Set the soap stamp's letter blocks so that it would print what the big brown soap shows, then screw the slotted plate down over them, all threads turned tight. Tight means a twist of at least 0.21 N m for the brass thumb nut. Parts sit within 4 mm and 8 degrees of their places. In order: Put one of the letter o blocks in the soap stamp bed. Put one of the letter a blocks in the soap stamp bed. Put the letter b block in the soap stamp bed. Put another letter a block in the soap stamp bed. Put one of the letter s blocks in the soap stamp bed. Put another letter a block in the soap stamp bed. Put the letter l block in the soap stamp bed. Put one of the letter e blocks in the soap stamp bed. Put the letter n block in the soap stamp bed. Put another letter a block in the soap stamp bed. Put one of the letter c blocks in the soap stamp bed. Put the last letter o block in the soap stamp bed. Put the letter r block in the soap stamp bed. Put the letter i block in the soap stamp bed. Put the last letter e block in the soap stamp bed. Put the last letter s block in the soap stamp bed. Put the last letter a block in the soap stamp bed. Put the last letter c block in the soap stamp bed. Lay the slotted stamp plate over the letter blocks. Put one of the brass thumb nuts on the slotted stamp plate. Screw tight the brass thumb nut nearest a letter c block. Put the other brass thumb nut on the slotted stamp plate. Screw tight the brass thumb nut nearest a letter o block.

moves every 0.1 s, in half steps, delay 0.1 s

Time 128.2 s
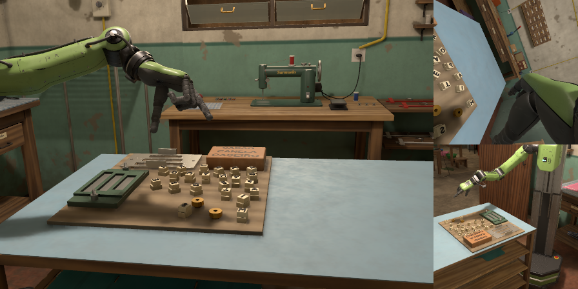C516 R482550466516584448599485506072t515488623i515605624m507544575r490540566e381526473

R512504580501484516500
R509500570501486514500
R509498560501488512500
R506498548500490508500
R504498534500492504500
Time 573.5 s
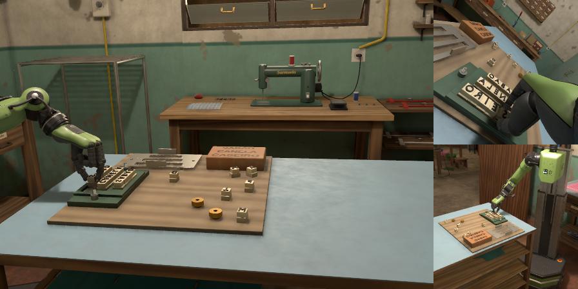C516 R419590497511599488598488484008t515530624i515562625m507543570r490541563e329558466

R508506506489500517500
R508504506489500517500
R504502502493500512500
hold
R500500500500500500500
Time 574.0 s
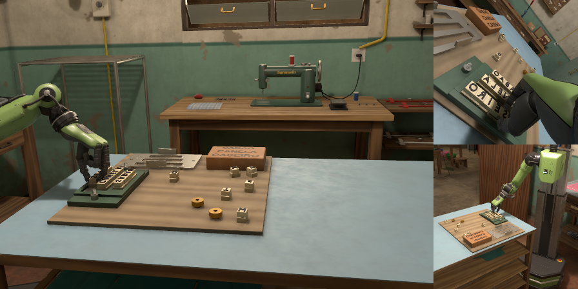C516 R420591498499598480599498485008t515530624i515562625m507543570r490541563e335563474

Rt501502500i500497499
Rt501501500
Rt500501500i500499500
Rt500499500i500501500
Rt500498500i500503500
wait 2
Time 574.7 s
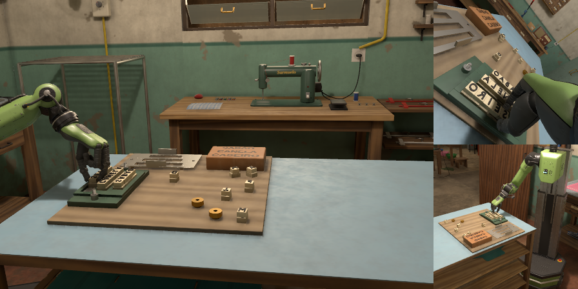C516 R420591498499598481599497485011t515528624i516564625m507543570r490541563e335563474

Rt500501500i500502500
Ri499502500
hold
R500494500i499502501
R500488500498500500500
R502478500498500498500i500501500
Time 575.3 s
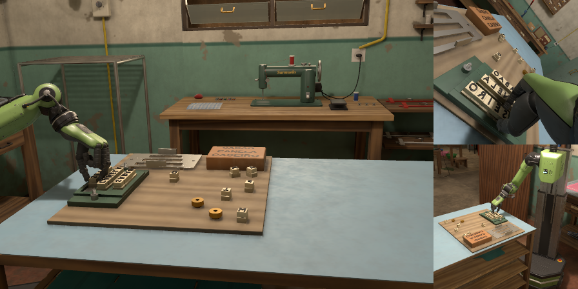C516 R420591498500598480599497485011t515529624i515566626m507543570r490541563e335563474

R502470502498502498500t500499500m500500502r500500501
R504456500500510500500r500499502
R512444497502520500500m500500502r500499503
R539432488510540496500m500500502
R565424479516556491500
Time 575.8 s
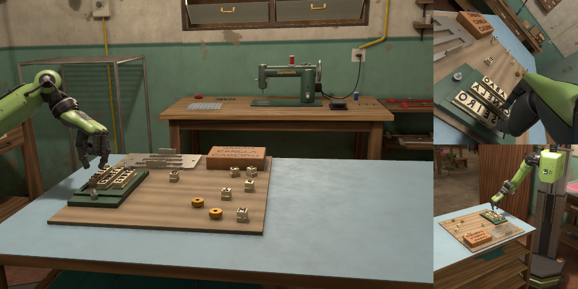C516 R422580497499598481597496474012t515528624i515566625m507543572r490540565e346563475

R581418472519556483500
R585416470517548477500t500499500
R585414468515540475500
R585414470515534477500
R587416470517532477500
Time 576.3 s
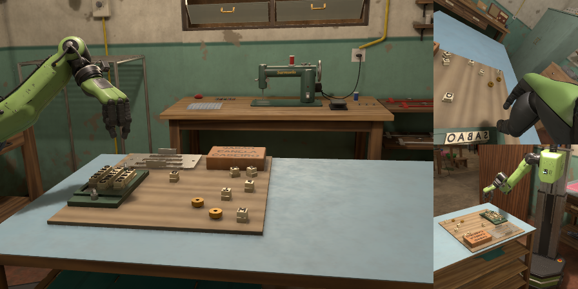C516 R445558491511599496574489434013t515527624i515567625m507543574r490540566e371554478

R585418470519532479500
R577426472519528483500
R565434475517524487500
R551448482514518489500
R537462486510512490500
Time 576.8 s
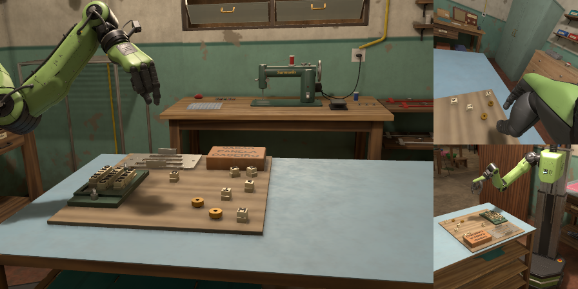C516 R466538484526596508553493415013t515527624i515567625m507543574r490540566e389542482

R520480493506506494500
R506492496
hold
hold
hold
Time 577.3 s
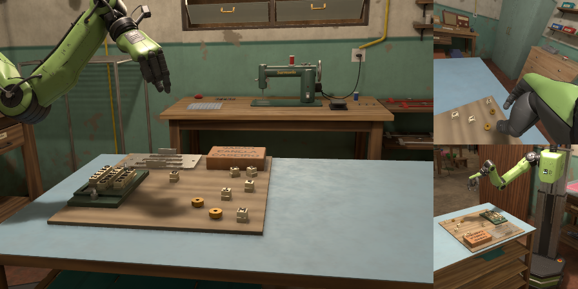C516 R470534483530595510549494413013t515527624i515567625m507543574r490540566e391540482

B500500505
B500500513
B500500524
R500500504 B500500534
B500500543
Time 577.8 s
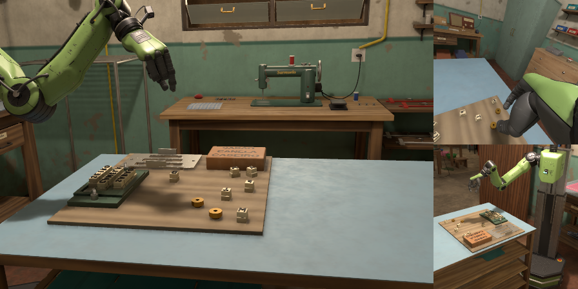C516 R474534493529595512554494416013t515527624i515567625m507543574r490540566e395540488

B500500551
R500500502 B500500559
B500500566
B500500571
R500498502 B500500575
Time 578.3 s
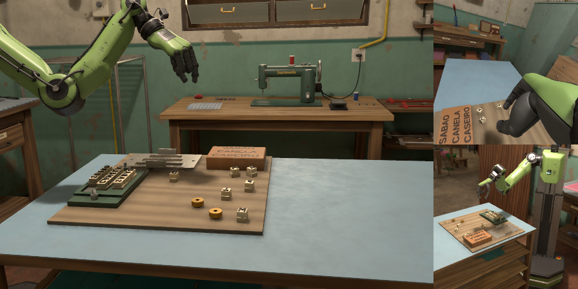C516 R483534533525595518572494431013t515527624i515567625m507543574r490540566e407540510

R500498502 B500500578
B500500581
B501500582
B501500583
B500500582
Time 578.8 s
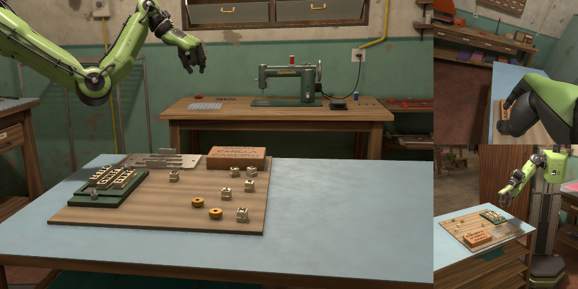C516 R481534587519595525589494455013t515527624i515567625m507543574r490540566e416540543

B500500579
B500500575
B500500569
B500500564
B500500557
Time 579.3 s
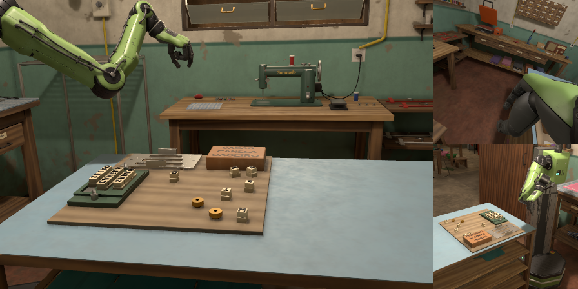C516 R466534633511595529598494481013t515527624i515567625m507543574r490540566e415540573

B500500549
B500500541
R500500498 B500500532
B500500522
B500500512
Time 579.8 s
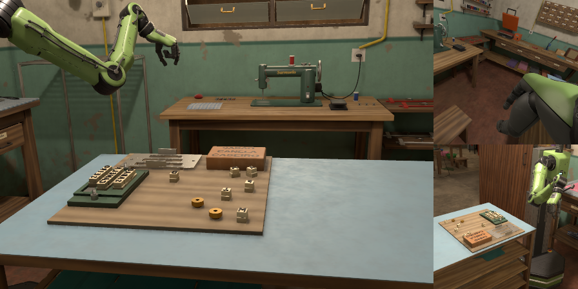C516 R453534655507595530600494494013t515527624i515567625m507543574r490540566e411540588

R502498498 B503500501
B513500488
B528499474
R502504506 B542498461
B553498453
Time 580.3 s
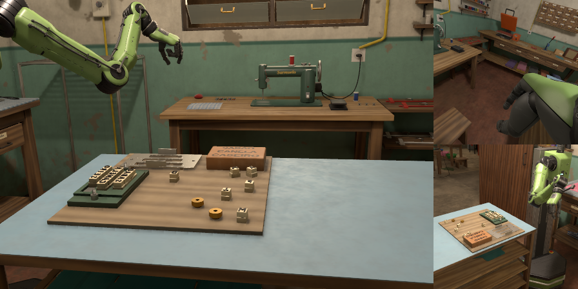C516 R462533655510595530599494488013t515527624i515567625m507543574r490540566e417540591

R504506504 B558497450
R502502500500500500500 B557497449
B552498453
B542498464
B530499474
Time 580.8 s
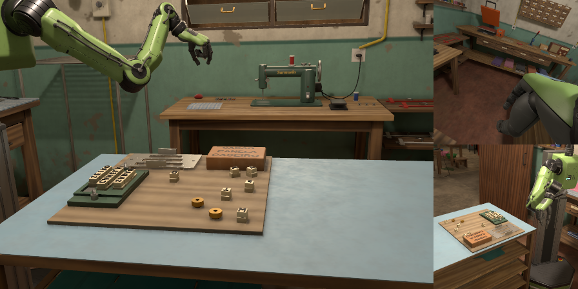C516 R490534652514595528596494471013t515527624i515567625m507543574r490540566e433540597

B514500488
R494496498 B503500495
B498500489
B499500477
R502500498 B500500465
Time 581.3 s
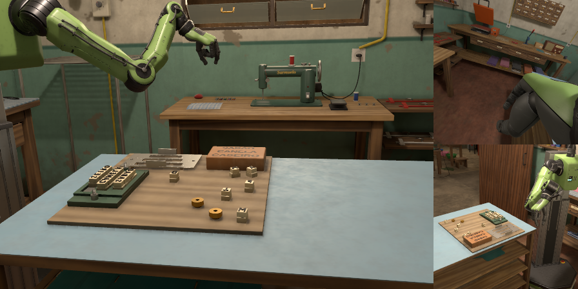C516 R494534646516595527594494466013t515527624i515567625m507543574r490540566e435540594

B500500456
R502500498 B500500448
B500500441
B500500434
R500500500 B500500428
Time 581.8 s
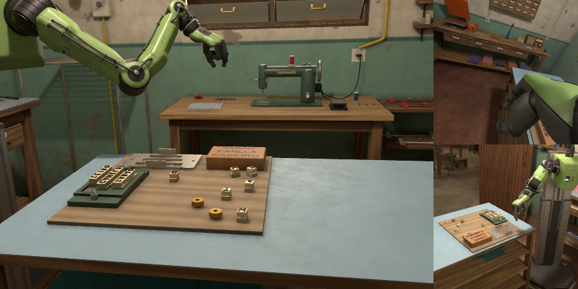C516 R502534611521595523585494448013t515527624i515567625m507543574r490540566e433540572

B500500423
R500500498 B500500421
B500500419
B500500418
R498500500500500500500 B500500418
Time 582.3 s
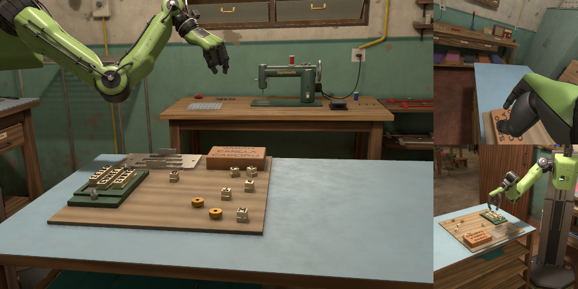C516 R500534558527595516567494426013t515527624i515567625m507543574r490540566e423540540

B500500421
B500500424
B500500428
B500500434
B500500441
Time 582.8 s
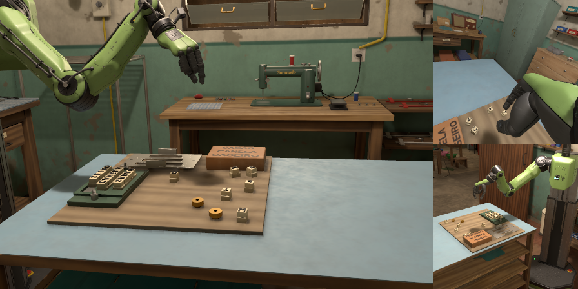C516 R483534511530595508544494410013t515527624i515567625m507543574r490540566e405540515

B500500449
R500500502 B500500458
B500500467
R502498502 B500500477
B500500487
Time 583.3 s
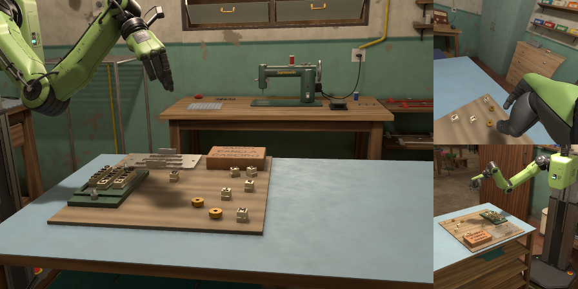C516 R470534488531595504530494405013t515527624i515567625m507543574r490540566e393540504

R502500502
hold
R500500502500500500500
hold
hold
hold
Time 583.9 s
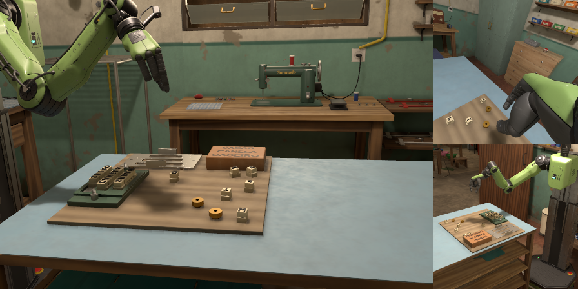C516 R470534487531595504530494405013t515527624i515567625m507543574r490540566e392540504

R500508500e500508500
R500524500e500524500
R500540500e498540500
R500548500e498546500
R500546500e500544500
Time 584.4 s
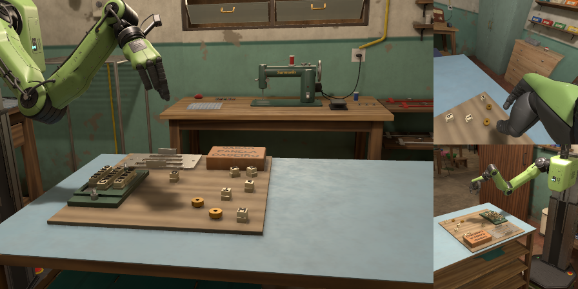C516 R470542487531595504530494405013t515527624i515567625m507543574r490540566e392547504

R500534502e504538500
R500518502e504522500
hold
hold
hold
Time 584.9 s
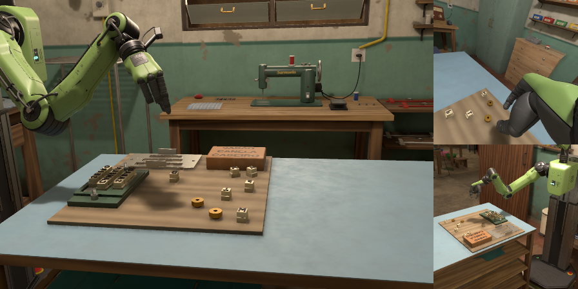C516 R470546488531595504530494405013t515527624i515567625m507543574r490540566e392552504

hold
R518514509498492500500
R537528520498482500500
R556544533498472500500
R570552543496468498500
